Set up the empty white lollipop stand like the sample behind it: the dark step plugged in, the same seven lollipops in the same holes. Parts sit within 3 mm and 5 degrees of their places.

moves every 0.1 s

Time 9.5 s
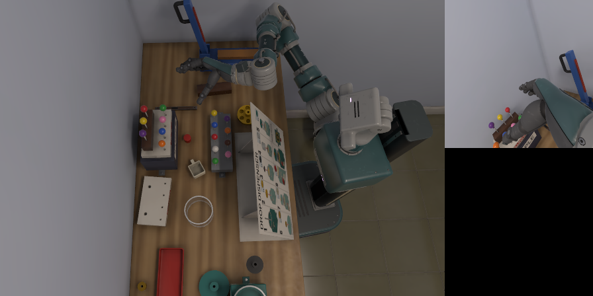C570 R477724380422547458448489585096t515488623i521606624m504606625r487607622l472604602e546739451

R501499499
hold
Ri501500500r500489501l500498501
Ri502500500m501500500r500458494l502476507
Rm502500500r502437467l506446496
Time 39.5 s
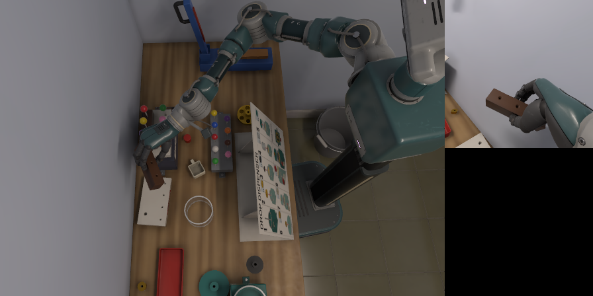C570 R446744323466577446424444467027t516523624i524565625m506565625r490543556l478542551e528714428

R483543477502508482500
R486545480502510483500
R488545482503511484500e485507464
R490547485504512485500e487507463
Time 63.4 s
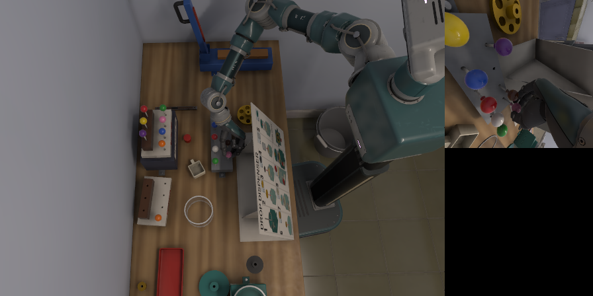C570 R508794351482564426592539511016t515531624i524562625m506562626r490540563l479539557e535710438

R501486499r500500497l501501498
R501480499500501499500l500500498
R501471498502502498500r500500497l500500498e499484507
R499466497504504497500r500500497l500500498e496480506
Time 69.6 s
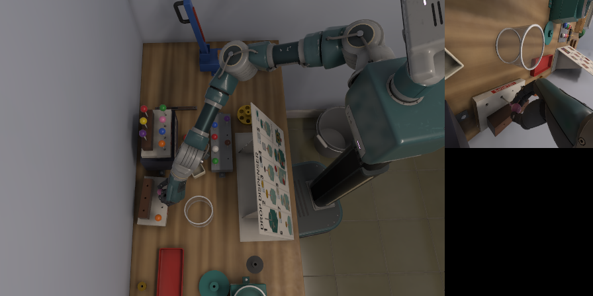C570 R450794314426567506528539412016t515530625i524561625m506561625r490543556l478541551e515716396

Rt500499500i500501500m500501500
Rt500499500i500501500m500502500
Rt500499500i500502500m500502500
R501500499t500498500i500503500m500503500
R503499499t500495500i500507500m500506500r500499501l500499501
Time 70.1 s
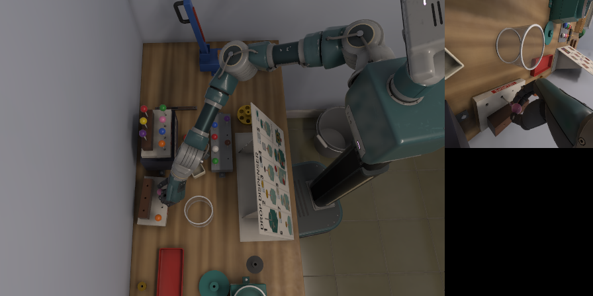C570 R450794314426567506528539412021t515528625i524563625m506564626r490543556l478541551e515716396

R508492499t500491500i500511500m500510500r500499502l500499504
R514484501t500494500r500500505l500499503
R519475512501497499500r500499504l501499506e499485525
R521472526502494499500i500501500r500498507e500477536
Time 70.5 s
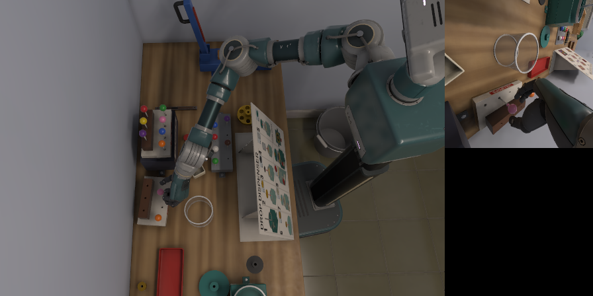C570 R454788316426567505530540413038t515520625i524574625m506574626r490542560l478540556e515714401

R521472539503492499500r500499505l501499504e505475545
R522477546503492498500r500500504e510475548
R523481549503492498500e514475548
R524484550503492498500e518475547
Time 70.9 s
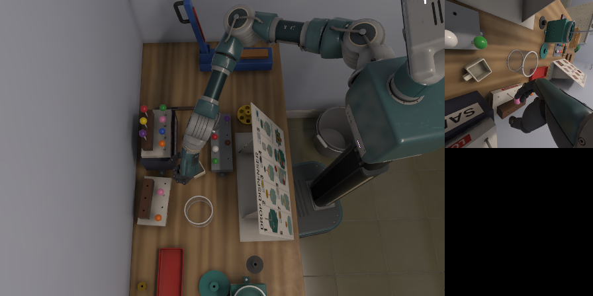C570 R463778333427568500540542418039t515520625i524574625m506574626r490541566l479539559e519704421

R527489550503492498500e523478546
R529491549503492498500e527480544
R531495548503492498500e530482541
R533498547503491498500e532482538
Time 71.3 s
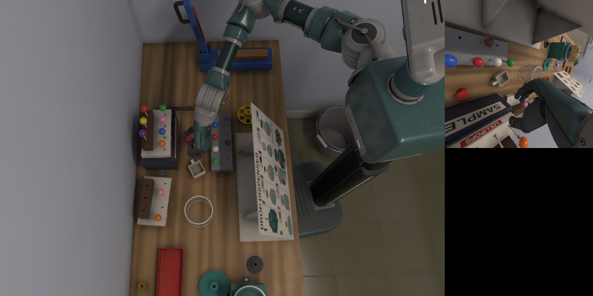C570 R474774353429570494550544425039t515520625i524574625m506574626r490541566l479539560e529696439

R535503545503491498500
R537506543503491499500
R539512539503491498500
R540517536504490498500
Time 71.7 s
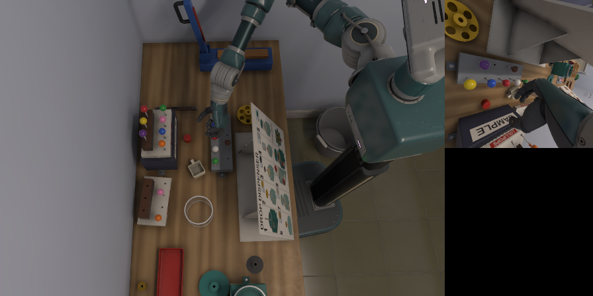C570 R489777372431572487560546434039t515520625i524574625m506574626r490541566l479539560e544691451

R537525528504489498500
R530530520504490498500
R513530509503493499500
R497525500502496499500
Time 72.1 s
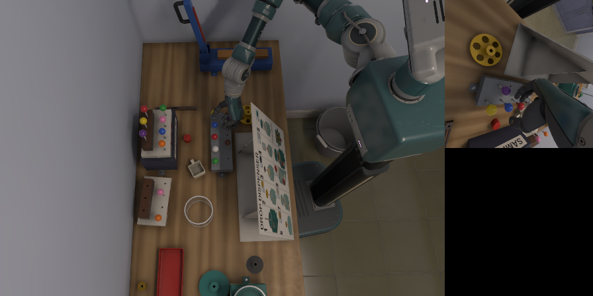C570 R500788381435574482569547445039t515520625i524574625m506574626r490541566l479539560e549692455

R489519495e484508489
R489514495500499500500
R494508497
hold
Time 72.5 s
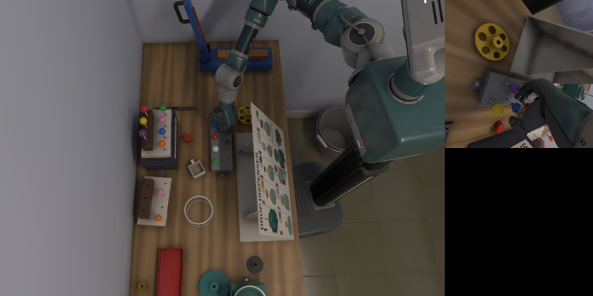C570 R496795379436574481570547447039t515520625i524574625m506574626r490541566l479539560e544695451

hold
hold
R501499499
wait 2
R502499498t500507500i500495500m500494500
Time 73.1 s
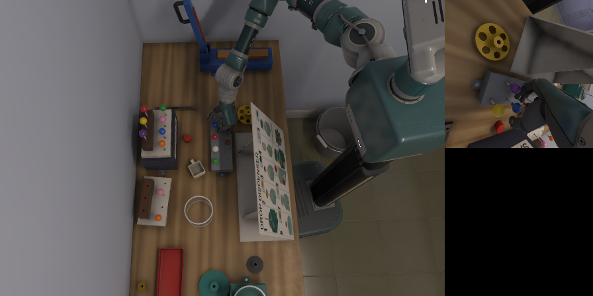C570 R496795379436574481570547447039t515520625i524574625m506574626r490541566l479539560e544695451

R502499497
Rt500507500i500494500m500494500
Rt500506500i500494500m500494500
Rt500506500i500494500m500494500
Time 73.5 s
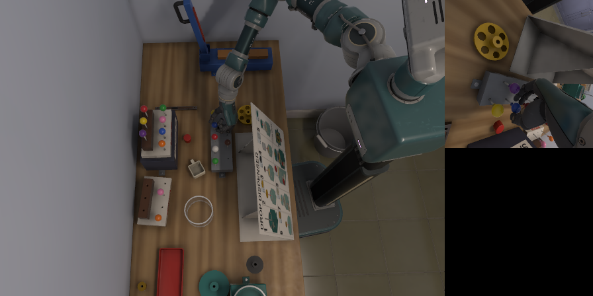C570 R496795379436574481570547447023t515528625i524567626m506566626r490541566l479539560e544695451

Rt500506500i500494500m500494500
Rt500501499i500494500m500494499
Rt500504499i500498500m500498499
Rt501509498i499498499m500498499
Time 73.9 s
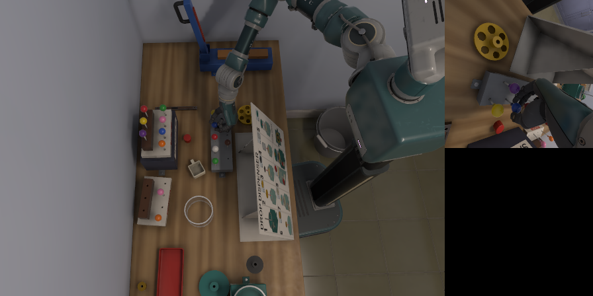C570 R496795379436574481570547447017t515529625i524562626m506561626r490541566l479539560e544695451

Rt501514496i499497498m500497498r500500497l500500497
Ri499495498m500495498l501500497
Rt501511497r500500497
R502496499r500500497l501501497
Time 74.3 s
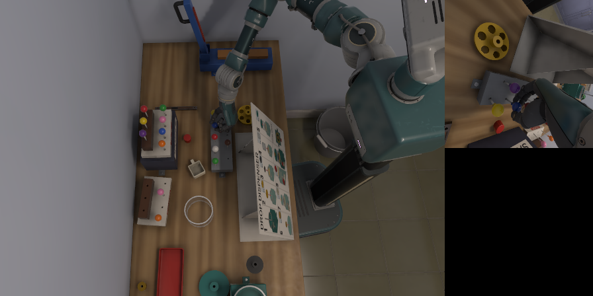C570 R496795379436574481570547447015t515532625i524563625m506562626r491541563l479539557e544695451

R502492499
R502486499r499500497l500500498
R502481499r499500497l500500498
R501471497
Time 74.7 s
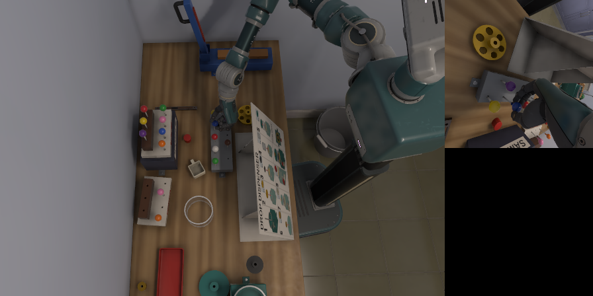C570 R496790379436574481570547447015t515532625i524563625m506562626r490540559l479540554e545693452

R500462494500501500500r500501498l500501498
R497456486500502500500
R494454477501502500500
R488456467501502500500r500501499l500501499e482491490
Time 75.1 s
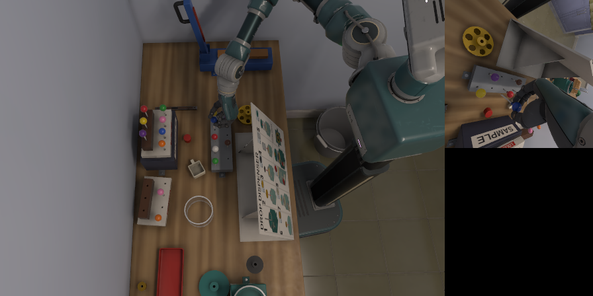C570 R494773374435574482569547446015t515532625i524563625m506562626r490541557l479541552e547688454

R483461461500503500500
R479468458500503500500
R477473456500503500500t502510497r500501499
R474478455500503501500
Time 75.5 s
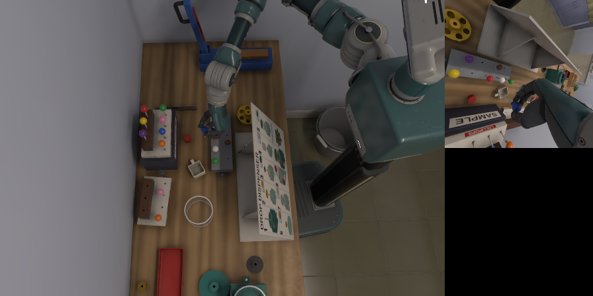C570 R486759358435575485567547443015t515532625i524563625m506562626r490542556l478541551e534686445

R473482454
R470487453500502500500e465497461
R469492453500503500500
R468497454500503501500
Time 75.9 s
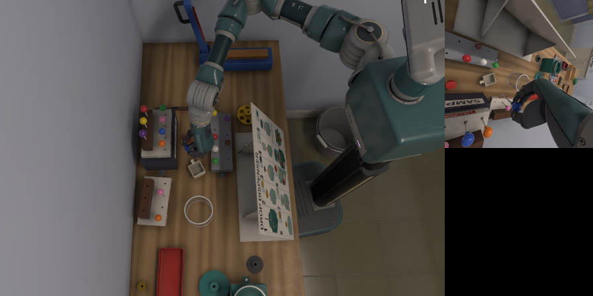C570 R473754339435575488565547441015t516532625i524563625m506562626r490543556l478541551e519686429

R468501455500502501500
R467505456500502501500
R466510457500502501500
R466515459499503501500
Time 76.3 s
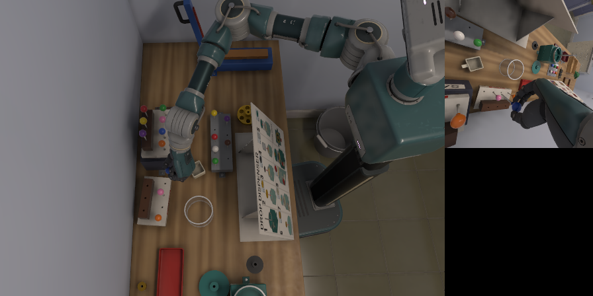C570 R461755323434575490563548439015t516532625i524563625m506562626r490543556l478541551e510689409

R466519461t500510497
R469524465500502501500
R473527470500502501500
R482526480
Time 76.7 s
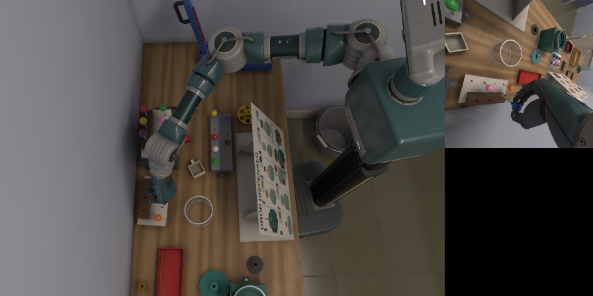C570 R446766306434575492561547436015t515532624i524563625m506562626r490543556l478541551e506696388

R491521490500501501500
R498512498
hold
hold
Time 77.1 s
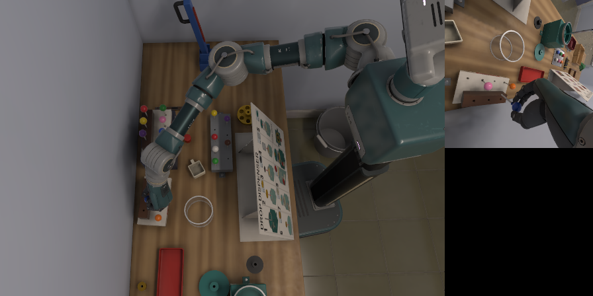C570 R443771304433574493560548436015t515532624i524563625m506562626r490543556l478541551e507700382

hold
R501500499
hold
hold
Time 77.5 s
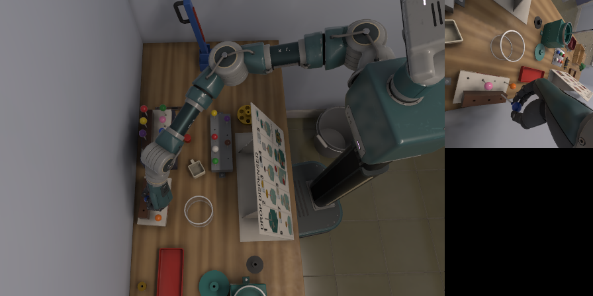C570 R443772304433574493560548436015t515532624i524563625m506562626r490543556l478541551e507700382

hold
hold
R504502500
R507507500
R512516501499500499500
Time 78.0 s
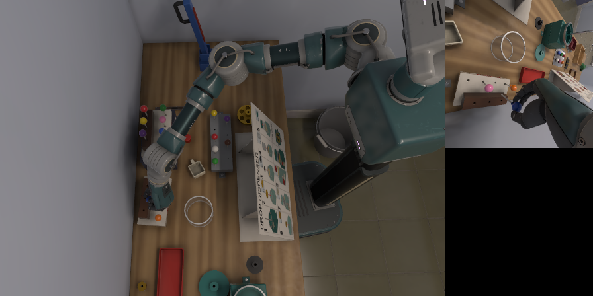C570 R445774304433574492560547436015t515532624i524563625m506562626r490543556l478541551e507700383

R515522502498500499500
R514527502
R511527501499500500500
R507522499
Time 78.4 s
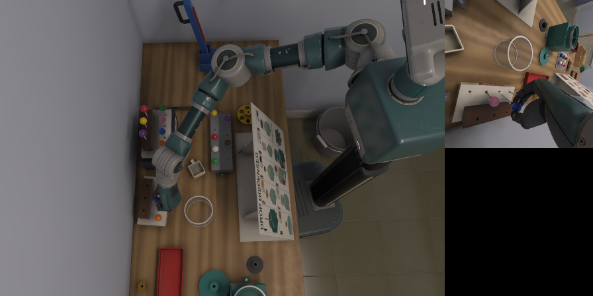C570 R449784305434575491561545435015t515532624i524563625m506562626r490543556l478541551e509706384

R503514499
R500508498
R499506498
R499506496
